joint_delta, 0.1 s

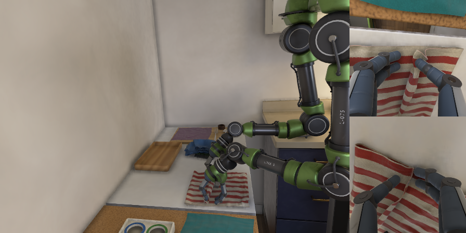R joints 1 -19 110 27 -47 137, 439 -192 23, 19 0 -98, -86 -49 -17, 25, tips 0 -22 146, 12 19 147, -12 20 146. L joints -37 -11 103 -36 -53 -131, 439 35 21, 19 0 -98, 98 0 19, 25, tips 0 22 146, 12 -20 146, -12 -20 147. Torso joints 687. Base. Camera 355 928 644, 22 -94 -27, -97 -21 -9

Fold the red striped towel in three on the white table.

R506527496468414549499t500501500i500501500m500501500 L518523498579442435499t500499500i500500500m500500500 B500500500
